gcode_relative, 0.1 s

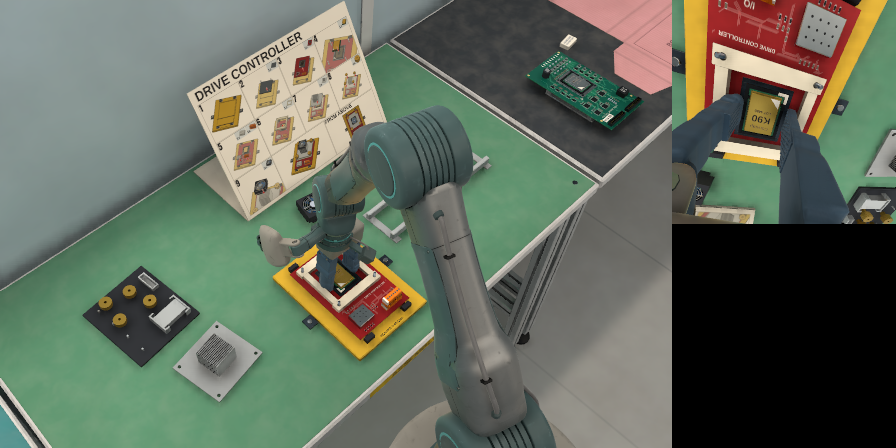R 501 -87 33, 0 9 -100, -8 99 9, 50. Base. Camera -120 407 1273, 46 -38 -80, -63 -78 1

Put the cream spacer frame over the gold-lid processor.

G91 G1 X0.0 Y0.0 Z0.0 A0.0 B0.0 C0.0 S40.4
